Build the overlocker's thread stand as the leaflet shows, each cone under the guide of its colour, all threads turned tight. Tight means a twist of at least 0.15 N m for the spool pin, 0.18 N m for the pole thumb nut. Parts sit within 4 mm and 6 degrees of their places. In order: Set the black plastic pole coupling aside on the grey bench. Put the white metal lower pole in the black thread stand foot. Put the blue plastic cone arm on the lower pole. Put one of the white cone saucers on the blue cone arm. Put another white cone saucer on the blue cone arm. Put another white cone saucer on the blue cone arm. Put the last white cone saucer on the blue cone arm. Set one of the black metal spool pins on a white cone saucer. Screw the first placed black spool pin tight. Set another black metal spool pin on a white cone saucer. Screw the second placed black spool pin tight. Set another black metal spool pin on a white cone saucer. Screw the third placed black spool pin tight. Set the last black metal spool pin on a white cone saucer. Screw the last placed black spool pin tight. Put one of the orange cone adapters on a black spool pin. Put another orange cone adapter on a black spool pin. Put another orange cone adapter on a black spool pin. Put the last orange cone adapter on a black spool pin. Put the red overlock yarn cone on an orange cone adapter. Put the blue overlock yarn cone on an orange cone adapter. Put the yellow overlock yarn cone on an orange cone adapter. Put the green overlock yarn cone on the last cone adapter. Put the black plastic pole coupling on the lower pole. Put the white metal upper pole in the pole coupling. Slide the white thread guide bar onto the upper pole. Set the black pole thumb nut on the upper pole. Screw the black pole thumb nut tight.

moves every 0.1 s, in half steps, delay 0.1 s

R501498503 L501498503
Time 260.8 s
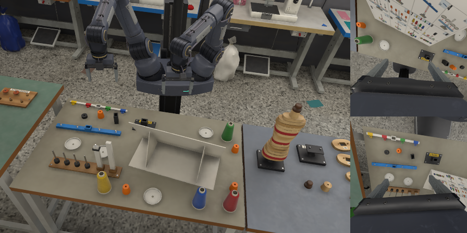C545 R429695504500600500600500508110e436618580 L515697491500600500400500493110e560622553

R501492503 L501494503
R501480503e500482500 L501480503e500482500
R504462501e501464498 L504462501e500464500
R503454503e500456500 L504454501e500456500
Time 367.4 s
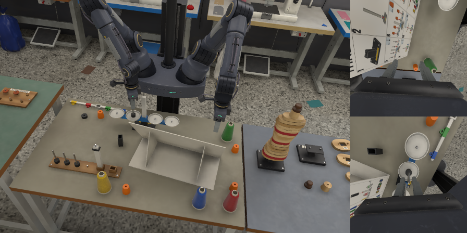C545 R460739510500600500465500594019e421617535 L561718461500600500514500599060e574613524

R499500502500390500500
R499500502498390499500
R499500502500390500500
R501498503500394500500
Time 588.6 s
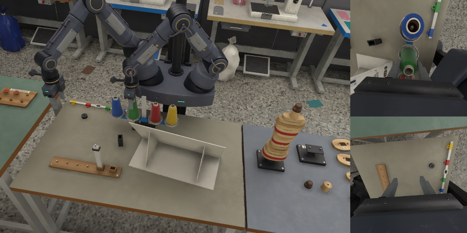C545 R378718486500600500514500599060e420615535 L460737510500600500514500599043e513621519

L502498501500500500517
hold
hold
hold
L503496503
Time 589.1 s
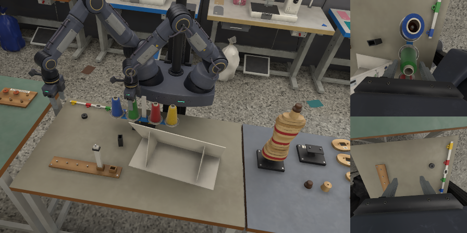C545 R378718486500600500514500599060e420615535 L460737509500600500514500599060e513621519

L503484503
L501466503
L502438501
L507414499e543466517
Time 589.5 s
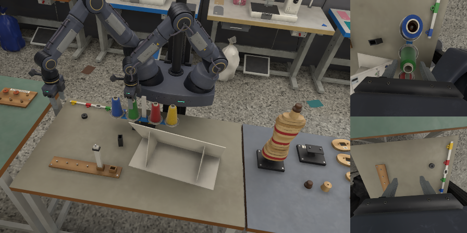C545 R378718486500600500514500599060e420615535 L460734510500600500514500599060e515619520

L528416483
L550434466
L570458449
L582474440
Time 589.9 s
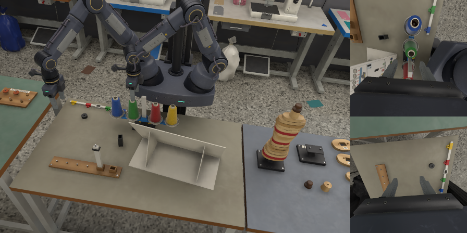C545 R378718486500600500514500599060e420615535 L465717506500600500514500599060e527612521

L589482439
L589482439
L587482440
L585482439
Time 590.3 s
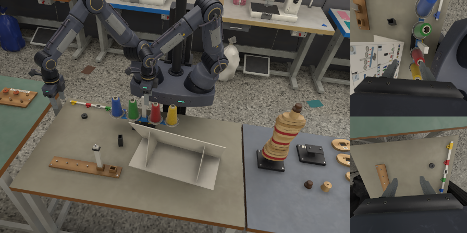C545 R378718486500600500514500599060e420615535 L484712492500600500514500599060e543607517

L588480436
L588480436
L587482440
L584482441
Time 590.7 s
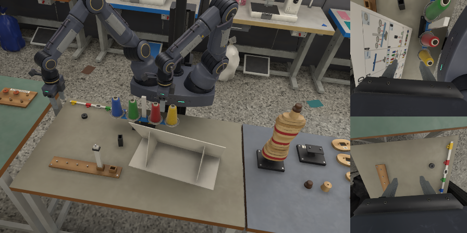C545 R378718486500600500514500599060e420615535 L503708478500600500514500599060e557606515

L586482437
L588482436
L585482439e529502499
Re505498493 L587480438e525502497
